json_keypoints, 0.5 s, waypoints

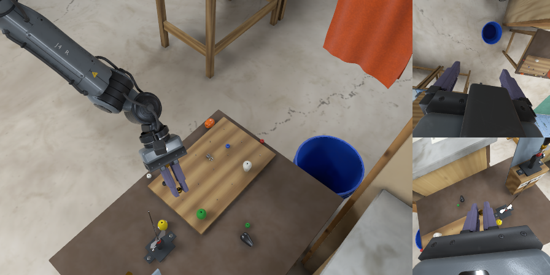R 400 -498 224, 69 -19 -70, -27 -96 0, 14. L 541 374 592, 0 0 -100, 0 -100 0, 94. Base. Camera 710 -742 1040, -37 40 -84, 74 68 0
{"right": {"points": [317.3, -474.6, 308.4, 404.3, -481.5, 224.3, 395.0, -514.2, 224.3]}, "left": {"points": [540.7, 374.0, 711.7, 540.8, 316.8, 591.7, 540.7, 430.8, 591.6]}, "base": [0.0, 0.0, 0.000]}

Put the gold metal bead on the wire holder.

{"right": {"points": [307.6, -576.0, 370.7, 393.0, -561.4, 286.4, 393.0, -590.7, 286.4]}, "left": {"points": [540.7, 373.9, 711.7, 540.8, 316.9, 591.7, 540.8, 430.9, 591.7]}, "base": [0.0, 0.2, 0.000]}
